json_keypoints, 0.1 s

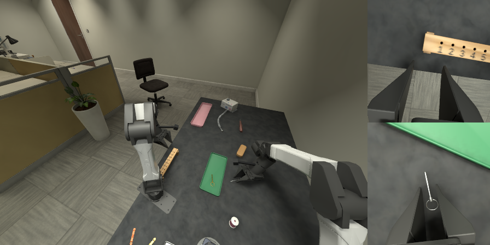R 337 -5 14, -26 29 -92, 73 68 1, 22. L 293 393 80, 7 -32 -94, -99 -15 -2, 44. Camera -88 46 657, 65 42 -63, 54 -84 0
{"right": {"points": [367.2, -39.0, 125.2, 321.2, -18.9, 14.3, 351.9, 9.8, 14.7]}, "left": {"points": [284.9, 432.0, 193.3, 261.3, 388.3, 79.5, 324.2, 398.2, 80.5]}}

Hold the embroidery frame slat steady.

{"right": {"points": [367.4, -39.3, 124.5, 321.2, -18.9, 13.7, 352.0, 9.7, 14.1]}, "left": {"points": [284.9, 432.0, 193.3, 261.2, 388.3, 79.6, 324.1, 398.1, 80.5]}}
